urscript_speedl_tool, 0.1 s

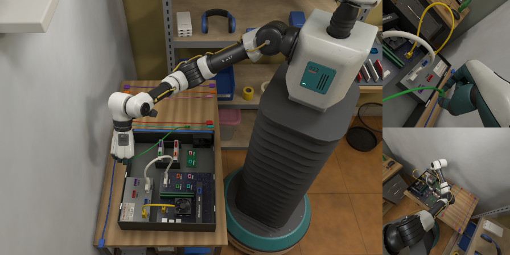R -227 1005 596, -12 99 6, 9 7 -99, 3, tips 14 33 125, 16 58 126, 6 44 67, -10 42 59, -22 40 54. Base. Camera 1215, 0 81 59, 100 0 0

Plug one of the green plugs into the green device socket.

speedl(in_tool([0.038, -0.050, 0.028, -0.02, 0.27, -0.02]), a=5)
rq_move(255)
set_thumb([0.000, 0.000, 0.000])
set_index([0.000, 0.000, 0.000])
set_middle([0.000, 0.000, 0.000])
set_ring([0.000, 0.000, 0.000])
set_little([0.000, 0.000, 0.000])
set_base([0.000, 0.000, 0.00])
